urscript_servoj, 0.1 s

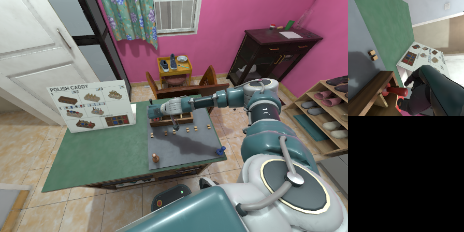R joints 70 51 -103 106 33 -21 -8, 557 -80 114, 61 -6 -79, 11 99 0, 20, tips 15 23 124, 15 71 126, 7 43 72, -10 41 63, -22 39 57. Torso joints 841. Base. Head -22 55. Camera 121 -31 701, 53 -21 -82, -38 -93 0
servoj([1.2255, 0.8824, -1.7901, 1.8433, 0.5673, -0.3735, -0.1311])
rq_move(202)
set_thumb([0.015, 0.023, 0.124])
set_index([0.015, 0.071, 0.126])
set_middle([0.007, 0.043, 0.072])
set_ring([-0.010, 0.041, 0.063])
set_little([-0.022, 0.039, 0.057])
set_torso([0.841])
set_base([0.000, 0.000, 0.0000])
set_head([-0.3851, 0.9597])

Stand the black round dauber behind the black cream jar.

servoj([1.2572, 0.8954, -1.7978, 1.8730, 0.5940, -0.3905, -0.1376])
set_middle([0.007, 0.044, 0.074])
set_ring([-0.010, 0.041, 0.065])
set_little([-0.022, 0.039, 0.059])
set_head([-0.3829, 0.9603])
